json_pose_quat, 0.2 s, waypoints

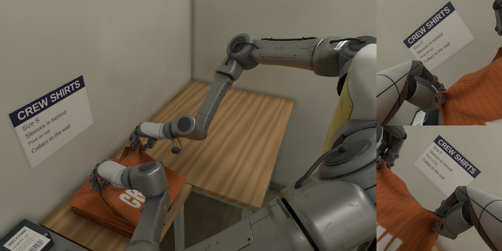R 732 -70 187, 52 3 -85, 82 26 51, 7, tips 16 37 135, 25 60 137, 10 60 137, -11 54 130. L 725 133 187, 52 2 -86, -85 -4 -52, 0, tips 17 -44 134, 26 -59 137, 3 -56 136, -11 -51 131. Base. Camera 190 588 854, 37 -74 -56, -90 -45 0
{"right": {"position": [0.732, -0.070, 0.187], "rotation": [0.206, 0.581, 0.768, 0.175], "gripper": 0.007, "thumb": [0.016, 0.037, 0.135], "index": [0.025, 0.060, 0.137], "middle": [0.010, 0.060, 0.137], "ring": [-0.011, 0.054, 0.130]}, "left": {"position": [0.725, 0.133, 0.187], "rotation": [0.194, -0.697, 0.664, -0.186], "gripper": 0.000, "thumb": [0.017, -0.044, 0.134], "index": [0.026, -0.059, 0.137], "middle": [0.003, -0.056, 0.136], "ring": [-0.011, -0.051, 0.131]}, "base": [0.000, 0.000, 0.000]}

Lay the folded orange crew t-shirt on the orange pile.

{"right": {"position": [0.744, -0.069, 0.177], "rotation": [0.208, 0.580, 0.767, 0.177], "gripper": 0.000, "thumb": [0.023, 0.083, 0.111], "index": [0.020, 0.033, 0.123], "middle": [0.006, 0.042, 0.128], "ring": [-0.011, 0.050, 0.128]}, "left": {"position": [0.737, 0.133, 0.177], "rotation": [0.203, -0.695, 0.662, -0.196], "thumb": [0.022, -0.083, 0.111], "index": [0.019, -0.030, 0.123], "middle": [0.005, -0.042, 0.128], "ring": [-0.011, -0.052, 0.131]}}
